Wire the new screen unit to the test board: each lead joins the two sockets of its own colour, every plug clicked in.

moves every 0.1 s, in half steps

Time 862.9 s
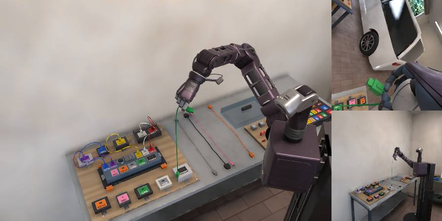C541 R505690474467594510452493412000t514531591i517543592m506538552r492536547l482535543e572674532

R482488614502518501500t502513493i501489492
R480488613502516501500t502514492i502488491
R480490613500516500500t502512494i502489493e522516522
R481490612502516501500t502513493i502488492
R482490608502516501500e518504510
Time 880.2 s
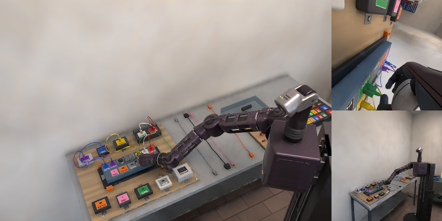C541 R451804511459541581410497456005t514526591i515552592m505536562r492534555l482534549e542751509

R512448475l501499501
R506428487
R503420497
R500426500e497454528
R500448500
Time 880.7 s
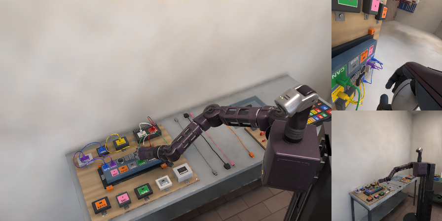C541 R452787509458541581410497456005t514526591i515552592m505536562r492533556l482533550e542742516

R501476498
hold
hold
hold
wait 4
B503498500
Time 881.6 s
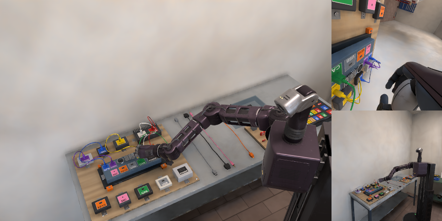C541 R452786509459541581410497456005t514526591i515552592m505536562r492533556l482533550e542740517

B513493500
R498502499 B527486500
B539480501
B548476501
B551474501
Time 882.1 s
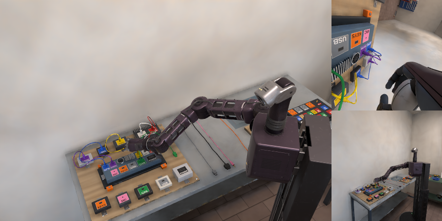C541 R436786522459541581410497456005t514526591i515552592m505536562r492533556l482533550e529740529

R500502500 B549474501
B544477501
B535482500
B522489500
hold
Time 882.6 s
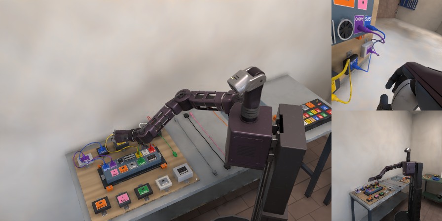C541 R420786537458541581410497456005t514526591i515552592m505536562r492533556l482533550e511740545

hold
hold
hold
hold
hold
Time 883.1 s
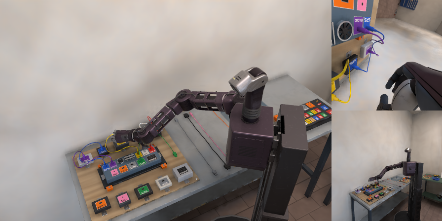C541 R421786536458541581410497456005t514526591i515552592m505536562r492533556l482533550e511740545

hold
hold
hold
R515502500491500495500t500498500i500502500
R531502502480500489500
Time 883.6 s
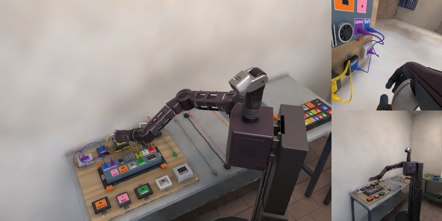C541 R422786536459545580410497456007t514526591i515553592m505536562r492533556l482533550e512740546

R547502505469500486500
R555502505466500483500
R557504506462500481500
R557504506462500481500
R557504506462500481500
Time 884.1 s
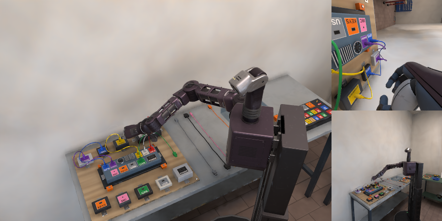C541 R436788536467571562410497457008t514525591i515554592m505536562r492533556l482533550e520737558

R559504506462500480500
R557506506462500480500e542476541
R557506506462500481500
R557506506460500481500
R556506508462500481500
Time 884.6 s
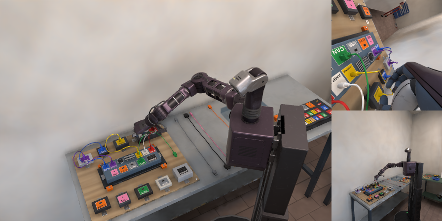C541 R450789537480592535410497457008t514525591i515554592m505536562r492533556l482533550e532732568

R556506508462500480500
R556508508462500480500
R556508508462500480500
R556510508462500481500
R554508507462500481500
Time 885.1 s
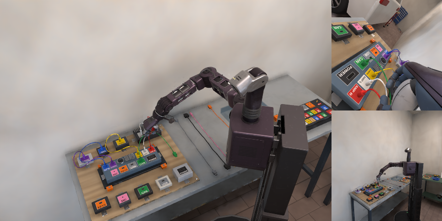C541 R465791538496600504409498458008t514525591i515554592m505536562r492533556l482533550e543729575

R555510505462500480500
R555510505461500479500
R557510506461500479500
R556510508462500481500
R557514506462500481500
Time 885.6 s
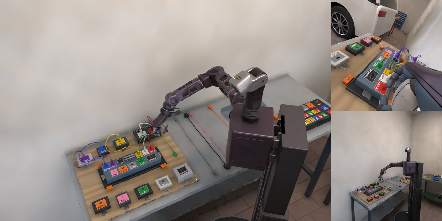C541 R479794540512595472409499458008t514525591i515554592m505536562r492533556l482533550e554730578

R555524505462500481500
R553538505462500480500
R543568503469500484500
R529594501480500489500
R515598499491500495500e481550481
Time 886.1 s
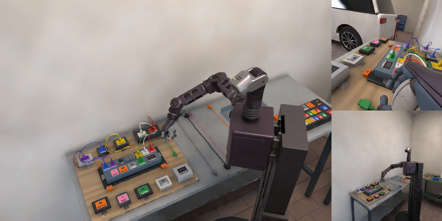C541 R490808540523583450409500458008t514525591i515554592m505536562r492533556l482533550e558739577

R505582497
R501548498500500500500
R501520496
R501504498
hold
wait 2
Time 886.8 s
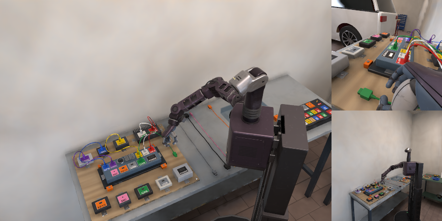C541 R490816540523583449409500459008t514525591i515554592m505536562r492533556l482533550e555745574

R504516487
R507532477
R509540471
R508536475500502500500
R508530482
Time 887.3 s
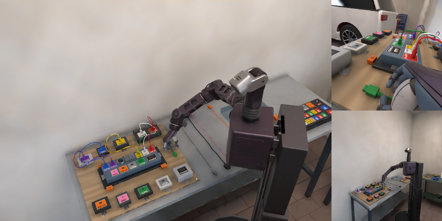C541 R492823536523583449409500459008t514525591i515554592m505536562r492533556l482533550e555749573

R507522485
R503512490
hold
hold
Rt500505500i500495500
hold
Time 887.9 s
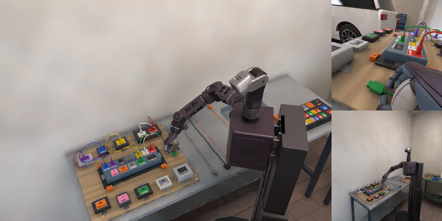C541 R492825534523583449409500459007t515525590i515553592m505536562r492533556l482533550e555750572

hold
Ri501495500
hold
Rt499502500i500495500
Rt499503500i500495500
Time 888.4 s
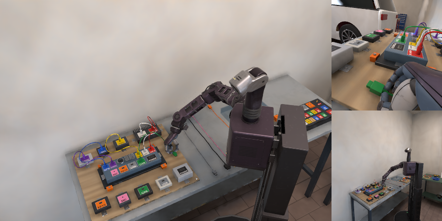C541 R492825534523583449409500459000t515530590i516547592m505536562r492533556l482533550e555750572

Rt500501499i500497498
Rt501507497i502493496m500500498r500500498l500500498
Rt501511494i502489493m500500497
Rr500500497l501500498
Rt501512494i501489493m500500497l501500498
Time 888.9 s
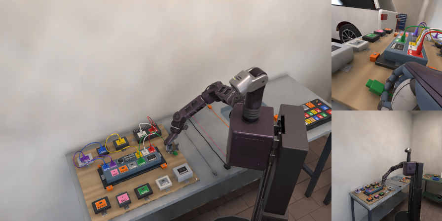C541 R492825534523583449409500459000t515531590i517544591m505536560r492533554l482533548e555750572

Rr500500498
Rm500500497r500500498l500500498
Rr500500498l500500498
hold
Rm500500498r500500498l500500498
R499488497
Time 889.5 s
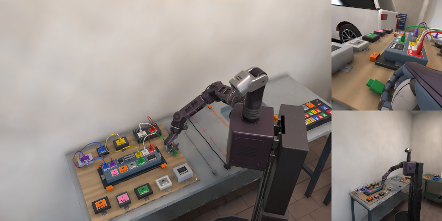C541 R492825534523583449409500459000t515531590i516544591m505536556r492533550l482533545e555750572

R499460497
R498434499t501510495i502491495m500501498r500501498l500501499
R500418500t501506497i501494497e519444525
R501410498t501508496i502493496e515440524
R501408498t501509495i502491495m500501499r499501499l500501499
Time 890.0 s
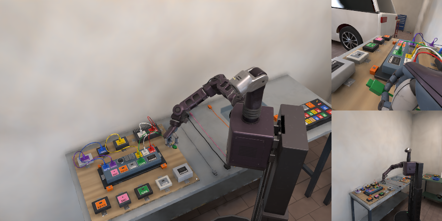C541 R492810534523583449409500459000t515531590i517544592m505537553r492534548l482534543e558740577

R501410498t501511494i500490494
R501408498t502512494i499490494r500501499
R501414498t503512493i501489493r500501500l500501500
R499424497
R499446497r500501500
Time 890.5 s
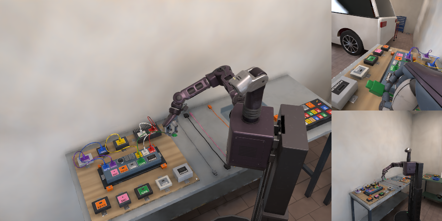C541 R492789534523583449409500459000t513531590i516544591m505538552r492535547l482535543e563730580

R499472497t503511494i502490494
Rt502507497i501494497r500501499
Rt502506497i501495497
hold
hold
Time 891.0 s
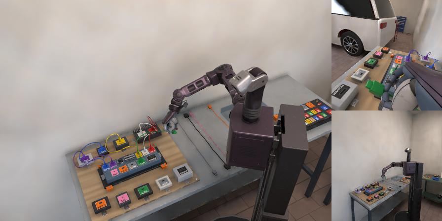C541 R492785534523583449409500459000t514531591i517544592m505538552r492536547l482535543e564729580

hold
hold
hold
hold
B500502499
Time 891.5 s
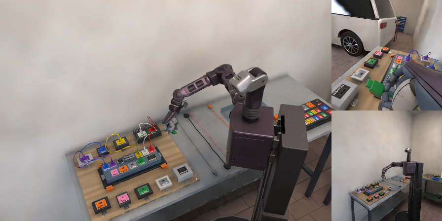C541 R492785534523583449409500459000t514531591i516544592m505538552r492536547l482535543e564729580

B500506496
R499500496 B501512491
B502518487
B503525482
B504531478
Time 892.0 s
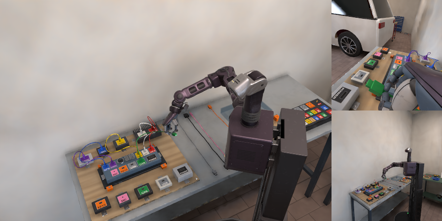C541 R492785530521583448407500463000t514531591i516544592m505538552r492536547l482535543e566729573

B505537474
B505542470
B506547466
B507552462
B507556459
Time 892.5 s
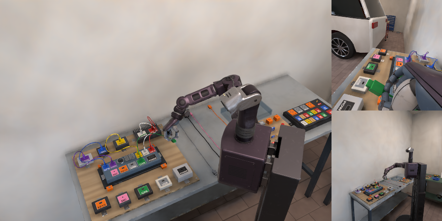C541 R492785518515583446403500474000t514531591i516544592m505538552r492536547l482535543e569729553

B508560457
B509564454
B510567451
B510568451
B510571449
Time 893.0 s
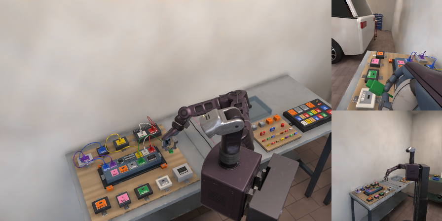C541 R488785501505583444400500491000t514531591i516544592m505538552r492536547l482535543e571729521

B510572448
B511572448
B511573447
B511573447
B510572448
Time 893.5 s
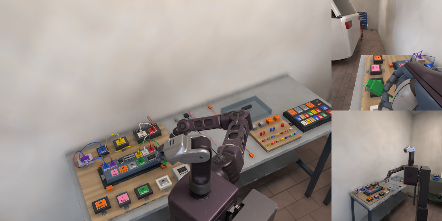C541 R481785483494583444401500511000t514531591i516544592m505538552r492536547l482535543e566729486

B510570449
B510568451
B509565453
B509563454
B508559457
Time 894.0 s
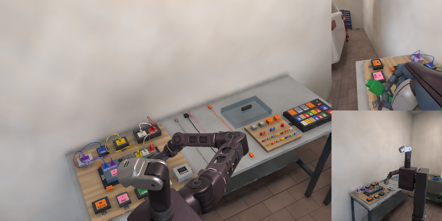C541 R470785467484583446404500529000t514531591i516544592m505538552r492536547l482535543e555729455

B507556460
B506550464
B506545468
B505541471
B504535475
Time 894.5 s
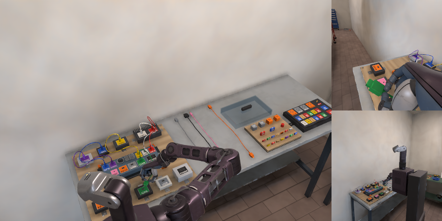C541 R461785457477583449409500541000t514531591i516544592m505538552r492536547l482535543e543729434

B503528479
B503523483
B502517488
B501510493
B500504497
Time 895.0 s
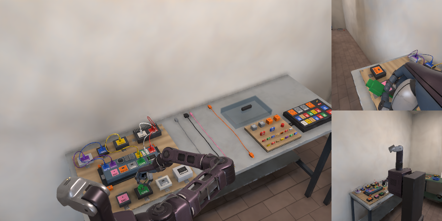C541 R456785453474583450411500546000t514530591i516544592m505538552r492536547l482535543e537729426

hold
hold
hold
hold
hold
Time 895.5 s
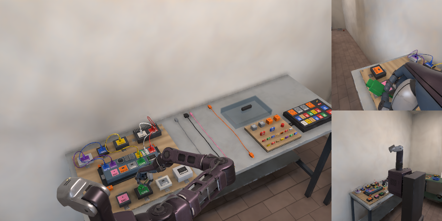C541 R457785453474583450412500547000t514530591i516544592m505538552r492536547l482535543e537729426

hold
R499500504509498499500
R496500507520494498500
R494500511530490499500
R494500513534488498500
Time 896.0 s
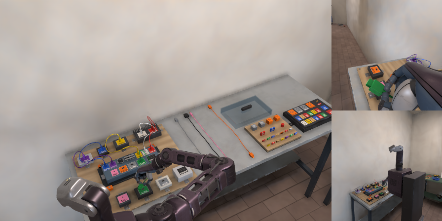C541 R456785455476588459410496543000t514530591i516544592m505538552r492536547l482535543e538729425

R496500513539488498500
R496500513539488498500
R496500511539488498500
R494500511539488498500
R494502513539488498500
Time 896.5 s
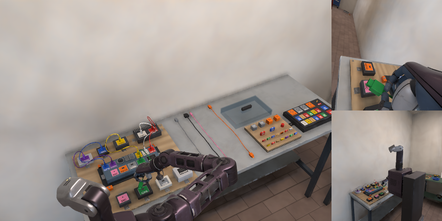C541 R456786459481598490405485529000t514530591i516544592m505538552r492536547l482535543e539728424

R494502513539488498500
R496502513539488498500
R496502511539490498500
R496504511539490498500
R496504511539488498500
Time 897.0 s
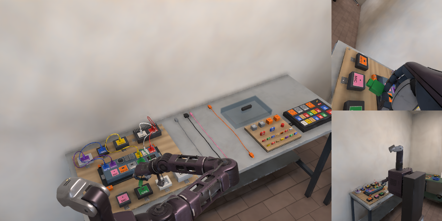C541 R455786463483596521403480514000t514530591i516544592m505538552r492536547l482535543e540728423

R496504513539488498500
R496504513539488498500
R494504511537488497500
R496504513539488498500
R496504513539488498500
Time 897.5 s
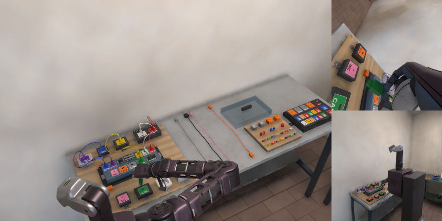C541 R454786467481585549402480497000t514530591i516544592m505538552r492536547l482535543e541730422

R496504513539488498500
R496504513539488498500
R496506513539488498500
R496506513539488498500
R498506514541488496500
